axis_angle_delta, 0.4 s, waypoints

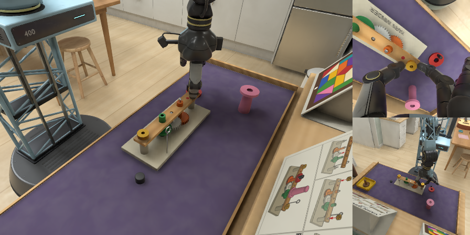R 705 69 903, 1 0 -100, -47 88 0, 29, tips 0 -28 176, 30 125 157, 0 25 178, -30 125 157. Camera 934 -464 1277, -35 67 -65, 87 49 4

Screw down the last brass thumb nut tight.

position: 0.0 0.1 0.0; rotation: 0.00 0.00 -1.00 18.0; gripper: 0.9; thumb: 0.0 0.9 -0.2; index: 0.0 -0.6 0.5; middle: 0.0 -1.3 -0.4; ring: 0.0 -0.5 0.5
